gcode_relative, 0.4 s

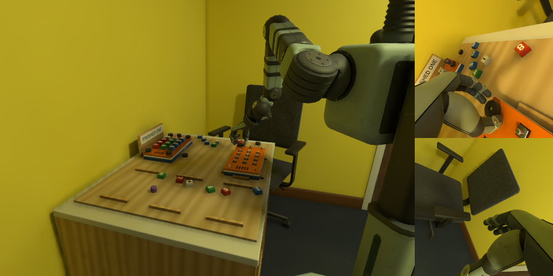R 460 -249 245, 0 0 -100, 100 -10 0, 81, tips 13 -10 103, 18 89 104, 3 90 105, -11 90 102. L 492 218 55, 2 -1 -100, -77 -63 -1, 30, tips 12 -18 104, 20 -61 105, 5 -60 105, -8 -33 55. Base. Camera -449 585 433, 92 -21 -33, -23 -97 0

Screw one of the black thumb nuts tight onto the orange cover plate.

T1 G91 G1 X0.0 Y-0.5 Z-0.1
T2 G91 G1 X-2.0 Y-0.8 Z-1.4 A-0.9 B0.4 C38.9 S29.8
